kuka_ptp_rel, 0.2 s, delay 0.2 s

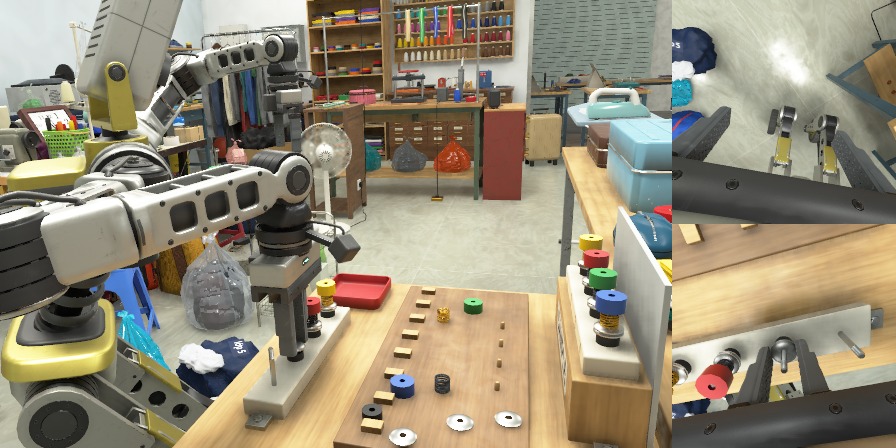R joints 85 117 -76 139 -82 94 -116, 207 -402 48, 0 0 -100, -65 -76 0, 27. L joints 135 44 -110 100 123 -97 52, 404 199 212, 0 0 -100, 0 -100 0, 110. Torso joints 284. Base. Camera 32 -1014 377, 35 89 -27, 92 -38 -6

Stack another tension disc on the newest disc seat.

R: PTP_REL {A1 0.06, A2 -0.01, A3 0.17, A4 -0.01, A5 0.16, A6 0.17, A7 0.02}
R: GRIP(36.6)
